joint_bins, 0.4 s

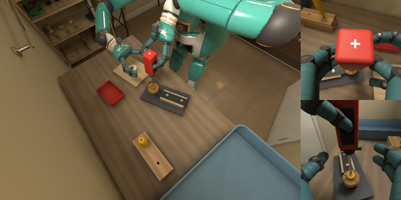R joints 53 62 -41 104 142 -41 19, 470 -59 204, 8 98 -18, 100 -9 0, 79, tips 0 -49 146, 12 47 147, -12 47 147. L joints 111 42 -74 122 -119 94 8, 467 -2 254, 70 -4 -71, -8 -100 -3, 36, tips 0 31 145, 12 -22 146, -12 -22 146. Torso joints 471. Base. Camera 772 230 675, -34 -30 -89, -55 83 -7

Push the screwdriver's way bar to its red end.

128 128 128 128 128 128 128 161 128 128 128 128 128 128 128 128 128 127 127 127 129 126 128 129 42 128 128 128 128 128 128 128 128 128 128 128 128 128
